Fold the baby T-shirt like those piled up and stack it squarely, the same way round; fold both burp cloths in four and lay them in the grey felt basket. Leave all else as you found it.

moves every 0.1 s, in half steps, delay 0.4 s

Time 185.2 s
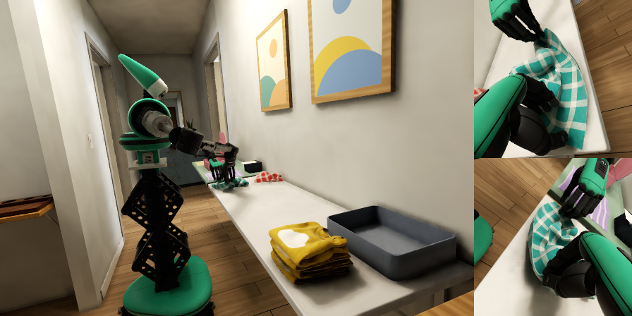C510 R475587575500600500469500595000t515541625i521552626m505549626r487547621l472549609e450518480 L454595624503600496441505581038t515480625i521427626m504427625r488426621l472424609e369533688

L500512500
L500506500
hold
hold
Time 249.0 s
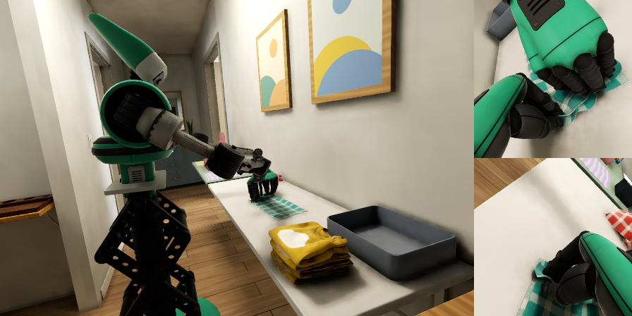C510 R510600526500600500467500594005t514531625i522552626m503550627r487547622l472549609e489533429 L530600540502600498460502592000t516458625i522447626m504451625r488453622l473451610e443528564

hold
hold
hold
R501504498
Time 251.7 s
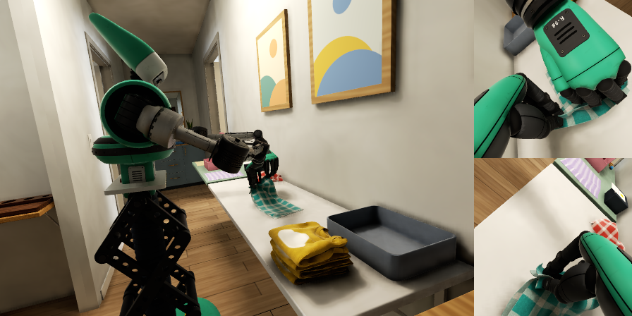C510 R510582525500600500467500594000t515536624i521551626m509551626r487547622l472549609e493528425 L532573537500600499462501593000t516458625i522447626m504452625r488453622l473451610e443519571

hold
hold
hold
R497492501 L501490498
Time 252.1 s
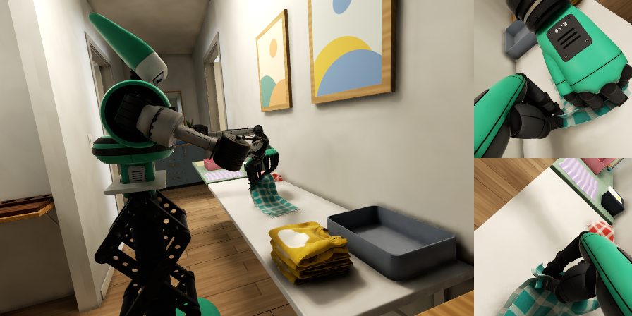C510 R510578526500600500467500594000t515536624i521551626m508551626r487547622l472549609e494526425 L532568537500600500464500593000t516458625i522447626m504452625r488453622l473451610e444517571

R496482501 L499480496
R496470501 L498470493
R496462501e511480499 L496466492
R497456501 L496462492
R499456502 L497462495
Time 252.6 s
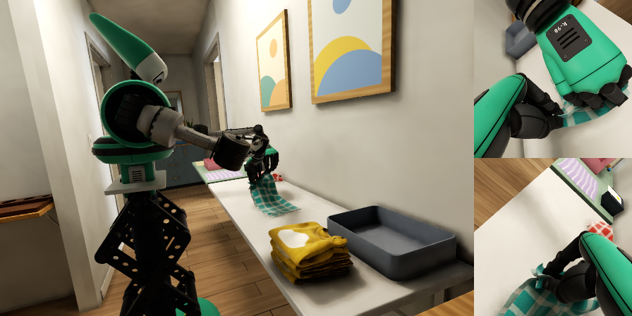C510 R510577526500600500467500594000t515536624i521551626m508551626r487547622l472549609e494526425 L532567537500600500464500593000t516458625i522447626m504452625r488453622l473451610e444516571

R500456500 L499462497
R500456500 L499462497
R500456500 L499460497
R500456500 L501458498
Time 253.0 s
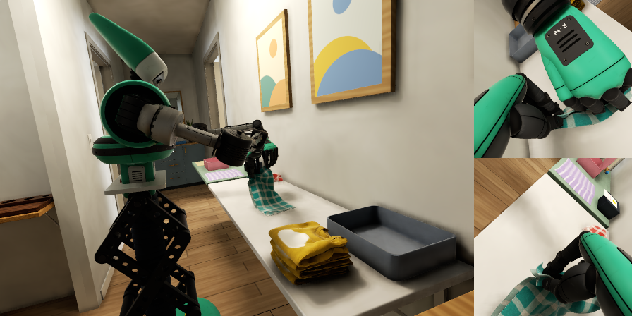C510 R509569526500600500467500594000t515536624i521551626m508551626r487547622l472549609e496522424 L531560535500600500464500593000t516458625i522447626m504452625r488453622l473451610e444514573

R500456500 L501458498e505478504
R500456500 L499460497e505478504
R500456500 L500458500e503478503
R498456499 L500456500e506482500
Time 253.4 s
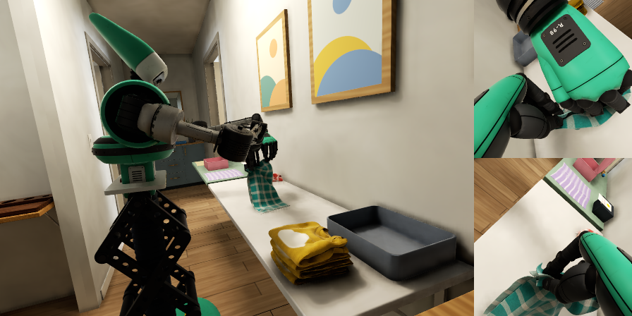C510 R509559526500600500467500594000t515536624i521551626m509551626r487547622l472549609e498519424 L531552535500600500464500593000t516458625i522447626m504452625r488453622l473451610e444511573

R497456501 L500456500e504484499
R500456500 L500456500
R500454500 L500456500
R500456500 L500456500
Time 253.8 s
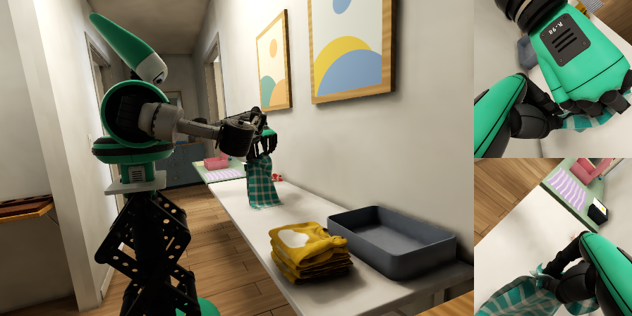C510 R509550526500600500467500594000t515536624i521551626m509551626r487547622l472549609e499515425 L531543534500600500464500593000t516458625i522447626m504452625r488453622l473451610e445507574

R500456500 L499454497
R500458500 L499454497
R500464500e505476504 L500462500
R498474499 L500472500
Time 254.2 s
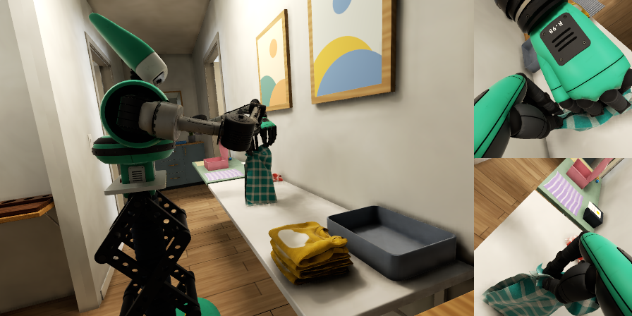C510 R509540526499600500467500594000t515536624i521551626m509551626r487547622l472549609e500511425 L531533535500600500464500593000t516458625i522447626m504452625r488453622l473451610e446503574

R500488500
R500496500 L500496500
hold
hold
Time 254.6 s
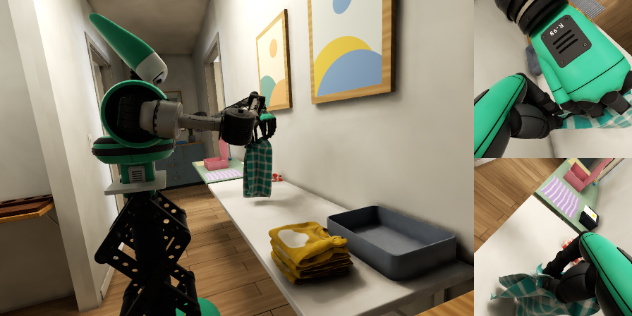C510 R509532526500600500466500594000t515536624i521551626m509551626r487547622l472549609e501506426 L531524534500600500464500593000t516458625i522447626m504452625r488453622l473451610e448499573

hold
hold
hold
hold
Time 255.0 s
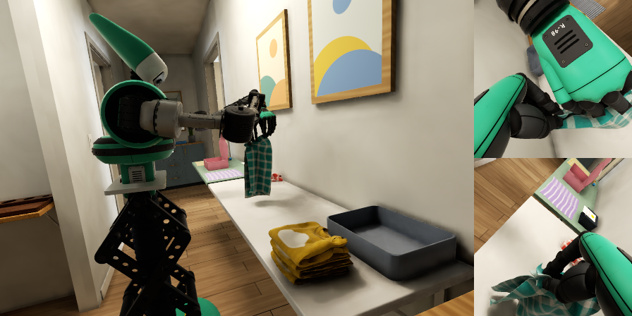C510 R509530526499600500466500594000t515536624i521551626m509551626r487547622l472549609e501505427 L531522535500600500464500593000t516458625i522447626m504452625r488453622l473451610e448499573

hold
hold
hold
hold
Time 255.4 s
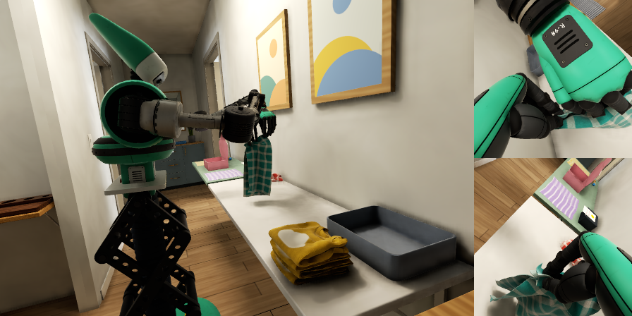C510 R509530526499600500466500594000t515536624i521551626m509551626r487547622l472549609e501505427 L531522534500600500464500593000t516458625i522447626m504452625r488453622l473451610e448499573

hold
hold
hold
hold
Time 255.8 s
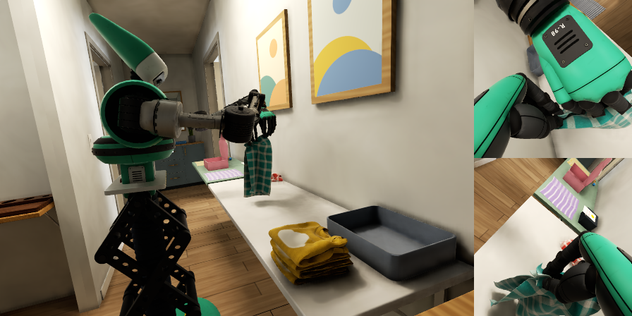C510 R509530526499600500466500594000t515536624i521551626m509551626r487547622l472549609e501505427 L531522534500600500464500593000t516458625i522447626m504452625r488453622l473451610e448499573

hold
hold
hold
hold
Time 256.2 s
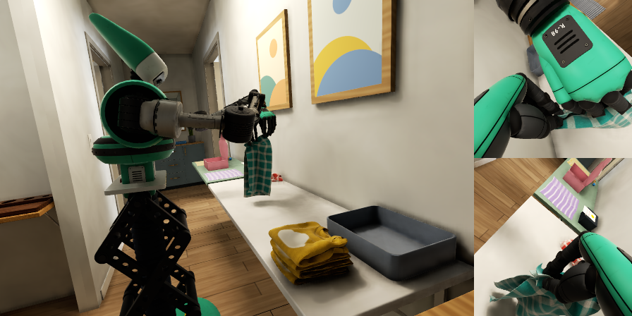C510 R509530526499600500466500594000t515536624i521551626m509551626r487547622l472549609e501505427 L531522534500600500464500593000t516458625i522447626m504452625r488453622l473451610e448499573

hold
hold
hold
hold
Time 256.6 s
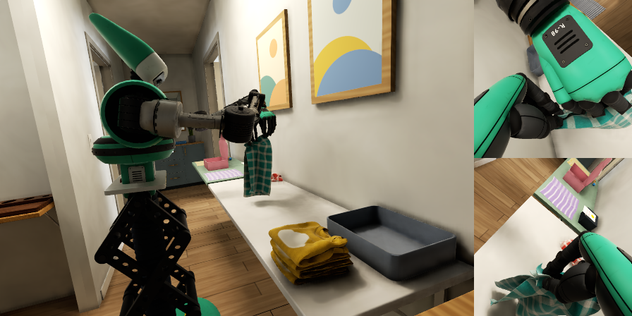C510 R509530526499600500466500594000t515536624i521551626m509551626r487547622l472549609e501505427 L531522535500600500464500593000t516458625i522447626m504452625r488453622l473451610e448499573

R501508498 L500508494
R501516496 L502516488
R503524490 L505524483
R507526485 L507528477
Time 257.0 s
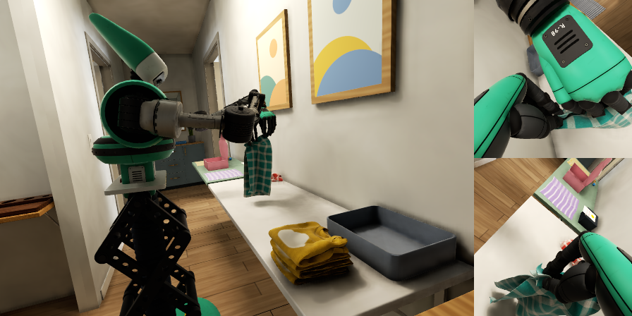C510 R509530526499600500466500594000t515536624i521551626m509551626r487547622l472549609e501505427 L531522535500600500464500593000t516458625i522447626m504452625r488453622l473451610e448499573

R509524478 L509526471
R509520473 L511520466
R510516468 L512518462e513500485
R509514465 L510516461
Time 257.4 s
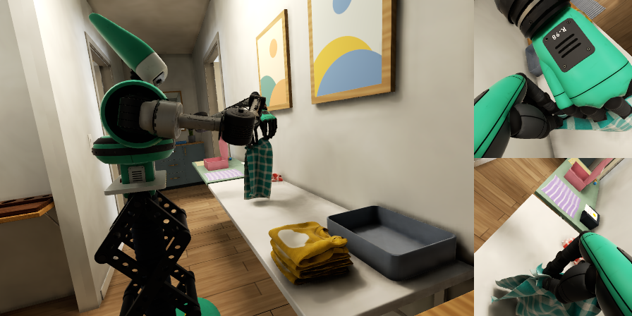C510 R510534525499600500466500594000t515536624i521551626m509551626r487547622l472549609e501507425 L532526532500600500464500593000t516458625i522447626m504452625r488453622l473451610e449500572

R510514463 L511514459
R512516464 L512516462
R511518466 L512518462
R510520468 L512520464
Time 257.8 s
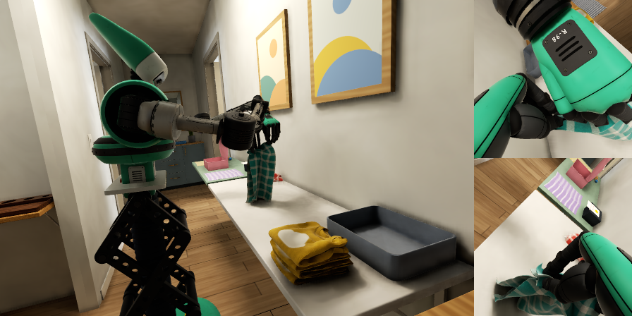C510 R512538519500600500467500594000t515536624i521551626m509551626r487547622l472549609e501510420 L535531524499600500464500593000t516458625i522447626m504452625r488453622l473451610e451502569

R510520468 L511520466
R508522467 L511520466
R510522470 L511522466
R510522470 L509524465
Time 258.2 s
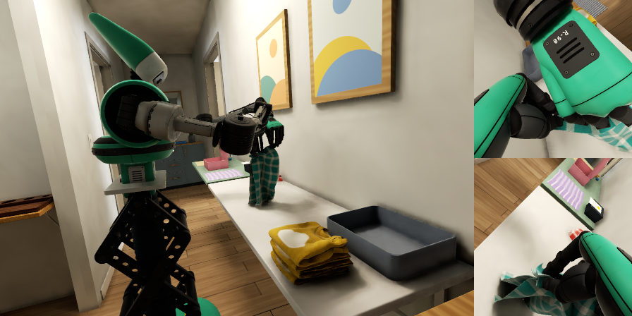C510 R514542511500600500467500594000t515536624i521551626m509551626r487547622l472549609e500512413 L537535516499600500464500593000t516458625i522447626m504452625r488453622l473451610e454503565

R510522470 L510524468
R510524470 L510524468
R510526470 L511524466
R508526469 L510524468
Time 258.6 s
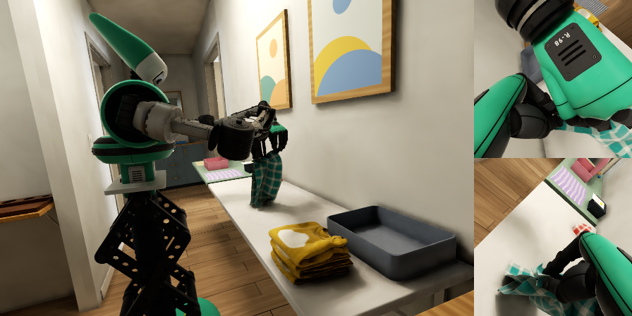C510 R517547504500600500467500594000t515536624i521551626m509551626r487547622l472549609e499515406 L540540508499600500464500593000t516458625i522447626m504452625r488453622l473451610e457505561

R508526469 L508524467
R510524470e493500475 L510526468
R510524470 L510526468
R510526470 L510526468
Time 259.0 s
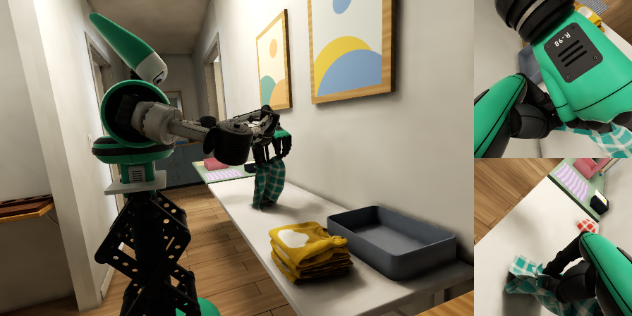C510 R519553497500600500467500594000t515536624i521551626m509551626r487547622l472549609e497517401 L542546501499600500464500593000t516458625i522447626m504452625r488453622l473451610e460507555

R509526471 L510526470e510502476
R509526471 L510526470
R507526471 L510526470
R510526470 L508526469
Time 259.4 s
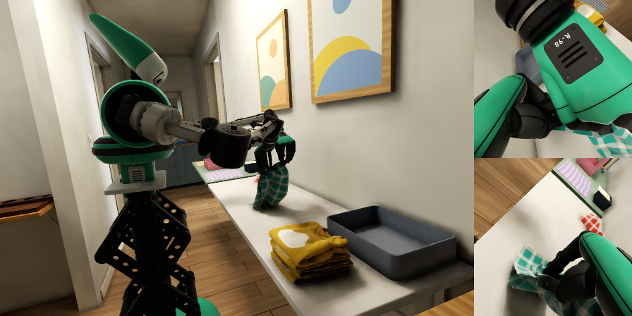C510 R521558491500600500467500594000t515536624i521551626m509551626r487547622l472549609e495518395 L544551494499600500464500593000t516458625i522447626m504452625r488453622l473451610e462509550

R510528470 L510526470
R509528471 L509528471
R509528471 L509530471
R509528473 L509528471e507498464
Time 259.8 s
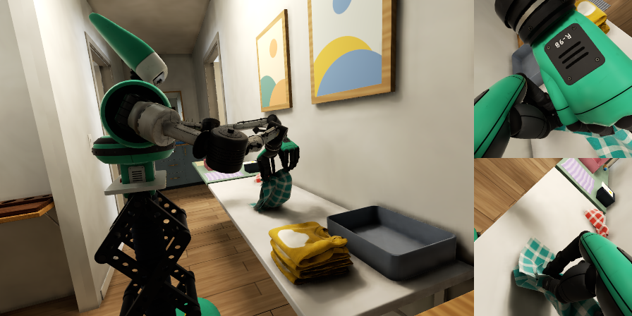C510 R523564484500600500467500594000t515536624i521551626m508551626r487547622l472549609e493520391 L547558487499600500464500593000t516458625i522447626m504452625r488453622l473451610e464510543

R507524477 L507522477e507494473
R504516482 L505514485e504496480
R501508492 L502508492e501498490
hold
